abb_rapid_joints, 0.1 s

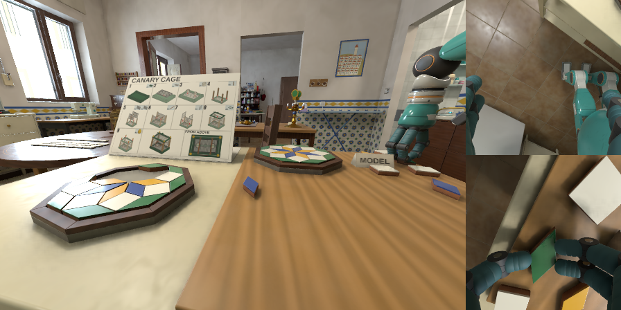R joints 89 107 -85 81 111 -68 -99, 438 -607 18, 1 1 -100, -2 100 1, 22, tips 0 -20 130, 12 19 131, -12 18 131. L joints 147 119 -78 131 -53 113 -40, 289 357 268, 0 0 -100, 0 -100 0, 126, tips 0 75 145, 12 -74 147, -12 -74 147. Torso joints 366. Base. Head -19 16. Camera 181 -30 155, 91 -31 -27, -32 -95 0
T_ROB_R: MoveAbsJ [89.4,107.2,-85.0,81.3,110.5,-68.2,-98.8], vmax, fine, tool0;
T_ROB_R: g_MoveTo 21.7;
T_ROB_R: Set_thumb [0.0,-20.2,129.7];
T_ROB_R: Set_index [11.5,18.7,131.0];
T_ROB_R: Set_middle [-11.5,18.5,131.3];
T_ROB_L: MoveAbsJ [146.8,118.6,-78.1,130.5,-52.8,112.8,-39.9], vmax, fine, tool0;
T_ROB_L: g_MoveTo 126.1;
T_ROB_L: Set_thumb [0.0,75.1,145.4];
T_ROB_L: Set_index [11.5,-74.0,146.6];
T_ROB_L: Set_middle [-11.5,-74.0,146.6];
Set_torso [365.9];
Set_base [0.0,0.0,0.0];
Set_head [-18.6,15.9];

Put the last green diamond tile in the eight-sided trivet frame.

T_ROB_R: MoveAbsJ [89.5,107.3,-84.9,81.3,110.5,-68.5,-98.8], vmax, fine, tool0;
T_ROB_R: g_MoveTo 6.1;
T_ROB_R: Set_thumb [0.0,-18.3,128.2];
T_ROB_R: Set_index [11.5,16.4,129.4];
T_ROB_R: Set_middle [-11.5,15.8,129.7];
Set_base [0.1,0.0,0.0];
Set_head [-18.5,15.9];
